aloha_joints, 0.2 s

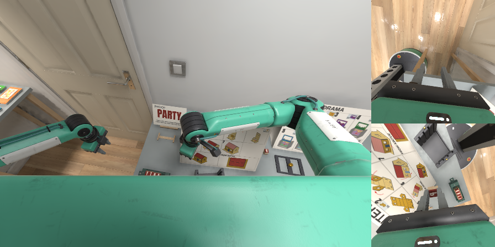R joints 63 23 -92 127 -118 96 41, 340 -23 239, 0 -1 -100, -89 46 -1, 21. L joints 27 74 -60 118 61 -70 -56, 397 403 143, -1 0 -100, 98 -18 -1, 42. Torso joints 856. Base. Head 0 58. Camera 124 2 812, 53 0 -85, 0 -100 0
[0.479, 1.292, -1.052, 2.054, 1.067, -1.229, -0.975, 0.38, 1.099, 0.396, -1.604, 2.219, -2.054, 1.670, 0.712, 0.19, 0.856, 0.000, 0.000, 0.000, 0.001, 1.012]

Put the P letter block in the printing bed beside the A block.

[0.479, 1.292, -1.052, 2.055, 1.067, -1.229, -0.974, 0.38, 1.067, 0.255, -1.664, 2.138, -2.108, 1.651, 0.662, 0.11, 0.856, 0.000, 0.000, 0.000, 0.002, 1.012]
